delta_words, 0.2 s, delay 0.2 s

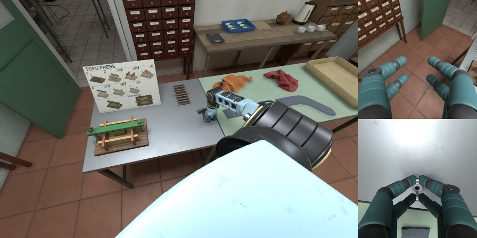R 189 734 509, 0 100 0, -39 0 92, 0, tips 19 -8 131, 19 8 131, -19 8 131, -19 -8 131. L -627 359 -50, -61 62 50, 64 0 77, 34, tips 19 25 131, 19 -25 131, -19 -25 131, -19 25 131. Base. Head -42 55. Camera 758, 0 82 57, 100 0 0

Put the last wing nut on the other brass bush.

R left 26 up 56 near 6 ccw 5 open 1t500510496i500483492m500485493r500515493 L right 0 tipaway 0 close 1t500500500i500500500m500500500r500500500 E500500
